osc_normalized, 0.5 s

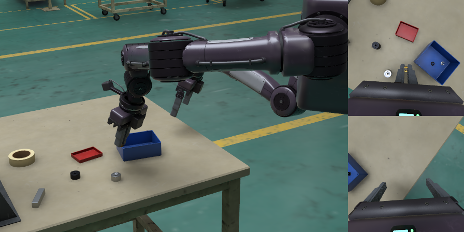R 564 -290 75, 34 0 -94, 0 -100 0, 110. L 626 45 86, 35 -9 -93, -26 -97 0, 8. Camera -19 1297 734, 33 -86 -38, -94 -35 -2

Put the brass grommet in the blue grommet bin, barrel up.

[0.000, -0.004, -0.001, 0.000, 0.000, 0.000, -1.00, 0.102, -0.516, -0.009, 0.000, 0.000, 0.000, 0.89]
